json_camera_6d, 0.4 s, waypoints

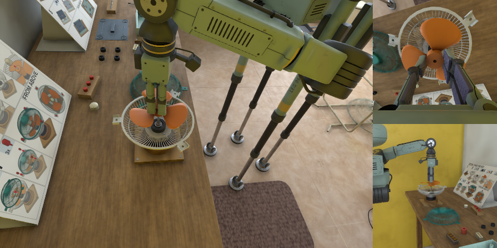R -68 -55 550, -10 63 77, -11 76 -64, 34. Base. Camera 575, 10 -63 -77
{"arm": {"position": [-0.068, -0.055, 0.550], "rotation": [0.989, 0.147, 0.008, -0.109, 0.764, -0.636], "gripper": 0.034}, "base": [0.000, 0.000, 0.000]}

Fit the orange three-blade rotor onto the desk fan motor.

{"arm": {"position": [-0.070, -0.049, 0.556], "rotation": [0.989, 0.147, 0.008, -0.109, 0.764, -0.636], "gripper": 0.029}, "base": [0.000, 0.000, 0.000]}
